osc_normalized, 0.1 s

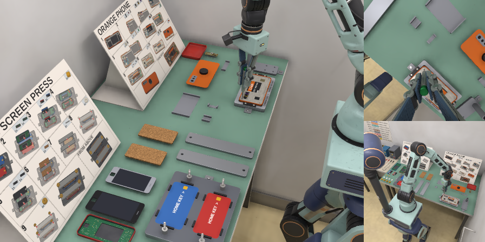R 382 -219 96, 0 0 -100, 87 -50 0, 11. Base. Camera 177 984 933, 25 -72 -64, -94 -34 2

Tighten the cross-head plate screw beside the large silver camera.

[-0.002, -0.001, 0.006, 0.000, 0.003, 0.099, 1.00, 0.000, 0.000, 0.000]
